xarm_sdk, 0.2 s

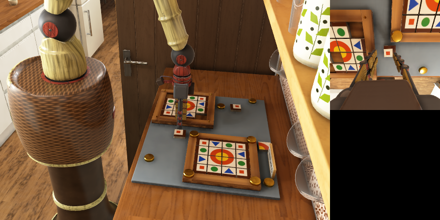R 472 -76 75, 0 1 -100, -14 -99 -1, 52. Base. Camera 385 -1160 843, 2 83 -55, 100 -2 0
arm.set_servo_cartesian([471.6, -75.8, 74.6, -179.7, 0.2, -7.8])
arm.set_gripper_position(334)
base.move(0.0, 0.0, 0.0)

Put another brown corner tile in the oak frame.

arm.set_servo_cartesian([471.4, -92.2, 66.9, -180.2, 0.2, -7.4])
base.move(-0.1, -0.2, 0.0)
